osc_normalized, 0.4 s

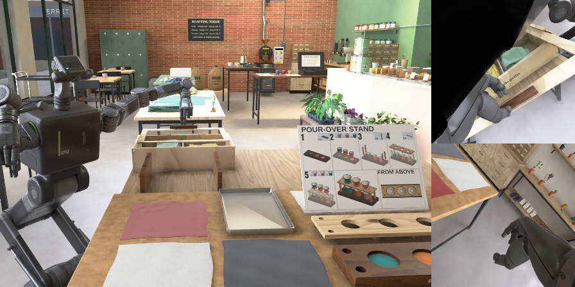R 398 -383 1033, 0 1 -100, 83 -55 0, 26, tips 16 18 124, 15 75 125, 6 44 74, -10 40 66, -22 39 60. L 94 731 953, 0 0 -100, -64 77 0, 27, tips 15 -27 124, 24 -68 125, 6 -70 125, -10 -40 65, -21 -39 59. Base. Camera 1472 -892 1391, -56 79 -26, 82 58 0

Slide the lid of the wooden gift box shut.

[0.000, 0.000, 0.000, 0.000, 0.000, 0.000, 0.45, 0.000, 0.000, 0.000, 0.000, 0.000, 0.000, 0.000, 0.000, 0.000, 0.000, 0.000, 0.000, 0.000, 0.000, 0.000, -0.007, 0.009, -0.112, 0.008, 0.006, 0.007, 0.38, -0.002, 0.019, 0.003, 0.000, 0.000, 0.000, 0.000, 0.000, 0.000, -0.006, 0.000, 0.003, 0.000, 0.000, 0.000, 0.000, 0.000, 0.000]
